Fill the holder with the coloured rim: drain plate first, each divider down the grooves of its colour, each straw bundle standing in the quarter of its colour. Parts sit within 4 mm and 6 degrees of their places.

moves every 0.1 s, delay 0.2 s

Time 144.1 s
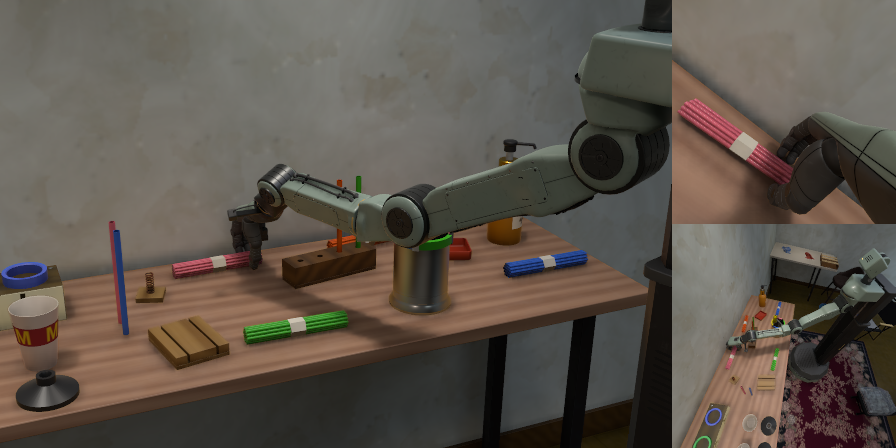C521 R452693717495599513460486590042t519525648i531587650m508587649r487549580e536638628

Rt500504500i500495500m500496500
Ri500495500m500496500
Rt500500501i500499500m500496500
Rt500499500m500496500
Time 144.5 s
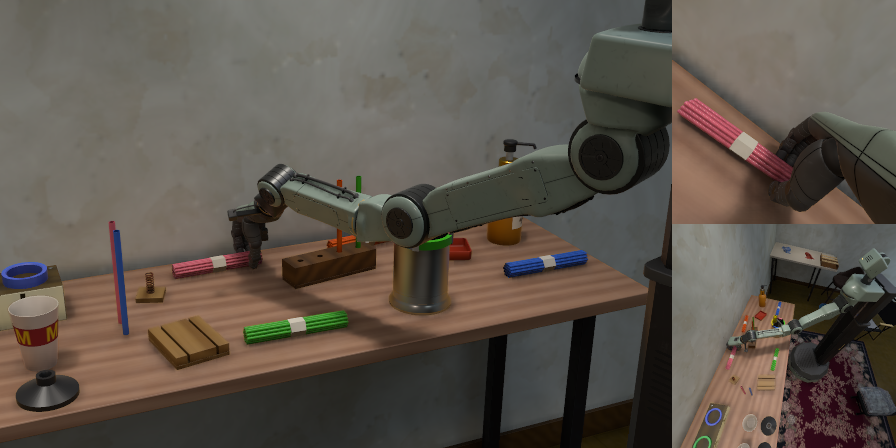C521 R452693717495599513460486590032t519529649i531581650m508581649r487549580e536638628

Rt500505499i500496499m500499500r500500499
Rt501512497i499493498m500497498r500500496
Rt501517496i499491498m500495498
Rm500494498r500500496
Ri499491498m500493498r500500497
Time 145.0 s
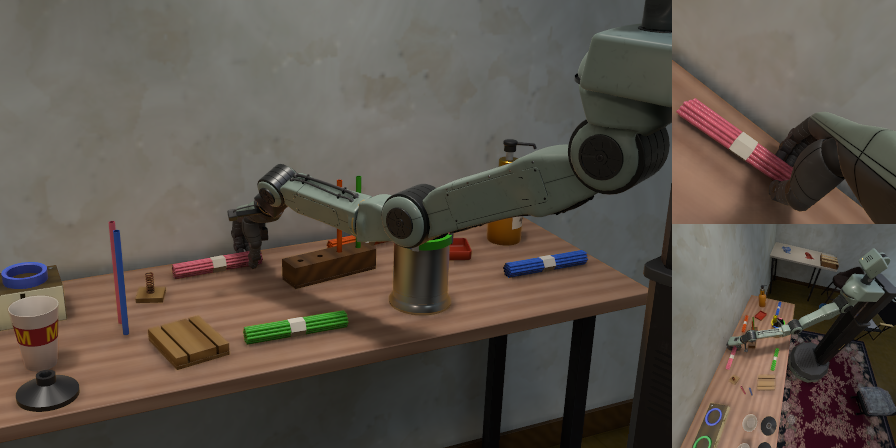C521 R452693717495599513460486590029t519531648i531579650m508580649r487549578e536638628

Rr500500497
Rr500500497
Rr500501497
hold
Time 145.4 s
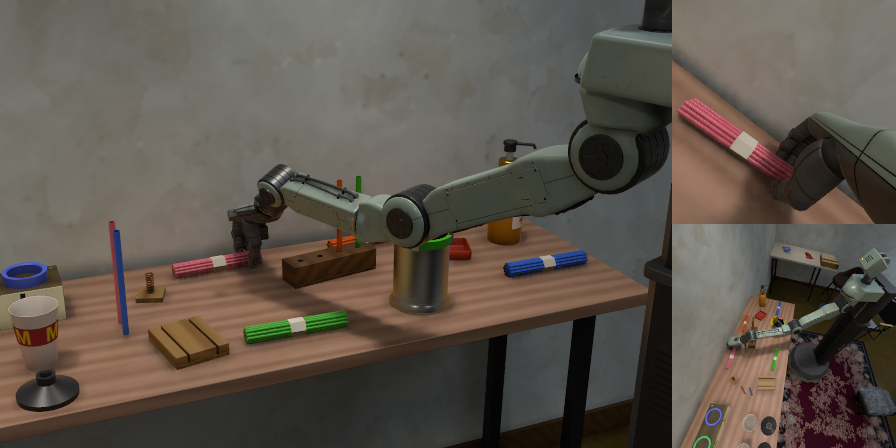C521 R452693717495599513460486590028t519532648i531579650m508580650r487549573e536638627

Rr500497499
Rr500497499
hold
Rr500498500
hold
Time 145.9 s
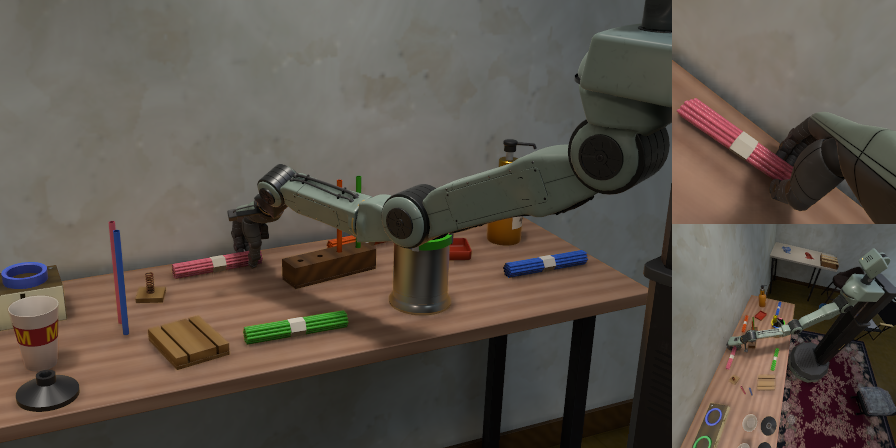C521 R452693717495599513460486590028t519532648i531579650m508580650r487547571e536638627

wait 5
R500494500500499500500
R500487500501498500500
R503483498504496500500
R508482495506493500500
